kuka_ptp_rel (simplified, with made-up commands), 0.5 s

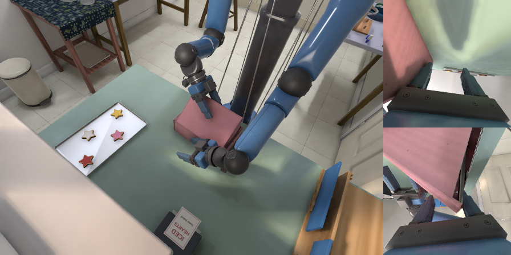R joints -7 -1 116 42 -94 -69, 449 -21 136, 18 69 -70, -98 11 -14, 62. L joints -8 35 42 56 -81 -100, 595 -44 44, -9 -81 -57, 99 -11 0, 70. Torso joints 690. Base. Camera 915 133 722, -50 -26 -83, -52 85 5

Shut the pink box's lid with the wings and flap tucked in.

R: PTP_REL {A1 -0.51, A2 -3.23, A3 -0.51, A4 0.06, A5 2.62, A6 -1.57}
R: GRIP(94.0)
L: PTP_REL {A1 0.01, A2 -0.09, A3 0.19, A4 -0.01, A5 -0.05, A6 0.07}
L: GRIP(70.2)
